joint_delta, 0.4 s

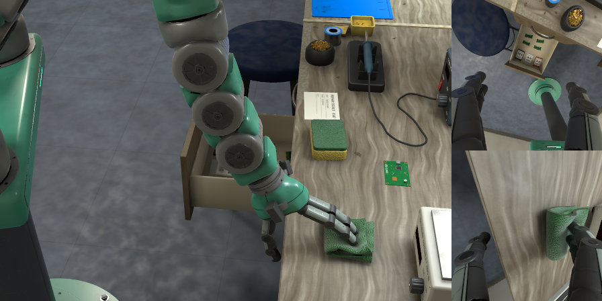R joints 14 12 -3 33 1 -6 11, 614 -368 748, 47 -17 -86, 81 -30 50, 126, tips 0 -71 147, 12 74 146, -12 75 146. L joints 14 11 -1 17 2 25 78, 641 344 978, 0 0 -100, 2 -100 0, 126, tips 0 75 145, 12 -74 147, -12 -74 147. Camera 364 -1091 1553, 12 77 -62, 99 -16 -2

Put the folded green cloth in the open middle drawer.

R499497501502499501499490t500503499i500490501m500491501
